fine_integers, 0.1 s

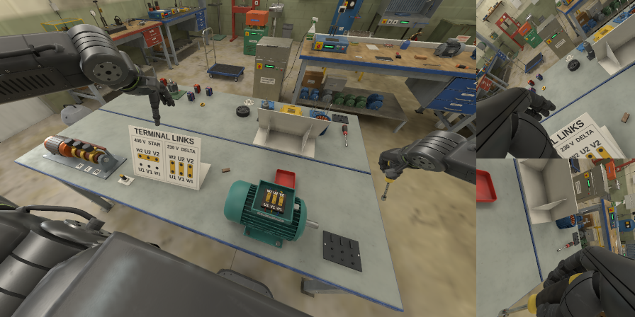R 578 -348 372, 1 -48 -88, 93 32 -16, 21, tips 14 19 105, 21 49 105, 4 57 105, -10 47 102, -23 47 92. L 443 369 528, 0 0 -100, -98 -21 0, 81, tips 13 10 103, 18 -89 104, 3 -90 105, -11 -90 102, -24 -88 86. Base. Camera 126 25 802, 61 21 -77, 33 -94 0
57786,-34762,37236,15762,23034,-5780,2056,1393,1938,10461,2127,4851,10523,370,5657,10528,-1006,4677,10199,-2303,4726,9161,44331,36890,52788,24420,-19753,-12,8060,1261,1037,10329,1774,-8903,10426,337,-8953,10525,-1054,-9010,10210,-2366,-8787,8575,0,0,0

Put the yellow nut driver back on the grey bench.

59844,-39461,33613,17235,20858,-6070,607,1652,5021,9343,1682,3229,9762,387,4433,10043,-966,4359,10063,-2305,4722,9162,44332,36907,52776,24416,-19750,-6,8060,1261,1037,10329,1775,-8903,10426,337,-8953,10525,-1056,-9010,10210,-2368,-8786,8575,-12,-1,1
